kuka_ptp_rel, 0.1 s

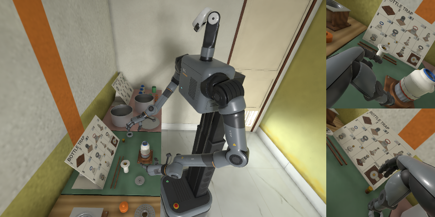R joints -19 48 -34 92 -79 -16 120, 424 -266 130, 37 1 -93, 92 16 36, 74, tips 17 2 124, 28 92 125, 6 92 125, -13 40 67. L joints -13 29 -49 87 29 9 61, 371 44 89, 11 -89 -45, -98 -17 10, 58, tips 17 5 123, 28 -97 125, 6 -44 75, -13 -40 67. Torso joints 878. Base. Camera 501 663 930, -28 -79 -54, -95 30 4

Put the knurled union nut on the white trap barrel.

R: PTP_REL {A1 3.88, A2 2.62, A3 -4.42, A4 -1.59, A5 11.50, A6 -1.46, A7 -5.11}
L: PTP_REL {A1 1.34, A2 -2.22, A3 -1.77, A4 -4.62, A5 1.07, A6 3.59, A7 0.13}
L: GRIP(58.0)
